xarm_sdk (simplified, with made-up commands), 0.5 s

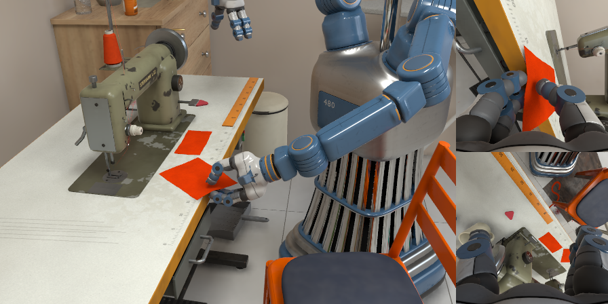R 443 -192 1023, 0 0 -100, 0 100 0, 115, tips 0 -72 116, 15 70 117, -15 70 117. L 726 163 779, 68 -62 -39, 5 -50 87, 9, tips 0 17 116, 15 -16 118, -15 -14 120. Camera 1244 1003 1395, -48 -74 -47, -83 56 -4
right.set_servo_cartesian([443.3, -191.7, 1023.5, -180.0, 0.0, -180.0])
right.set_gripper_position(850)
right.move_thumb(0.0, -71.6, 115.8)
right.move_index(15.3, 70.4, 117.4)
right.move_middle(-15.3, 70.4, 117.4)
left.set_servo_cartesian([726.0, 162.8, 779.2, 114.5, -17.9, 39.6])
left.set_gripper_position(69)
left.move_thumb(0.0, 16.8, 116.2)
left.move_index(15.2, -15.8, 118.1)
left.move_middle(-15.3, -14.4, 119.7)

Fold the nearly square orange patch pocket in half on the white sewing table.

left.set_servo_cartesian([725.8, 164.9, 779.3, 114.5, -17.9, 39.6])
left.set_gripper_position(4)
left.move_thumb(0.0, 6.2, 116.4)
left.move_index(15.2, -5.8, 118.5)
left.move_middle(-15.3, -6.4, 118.7)
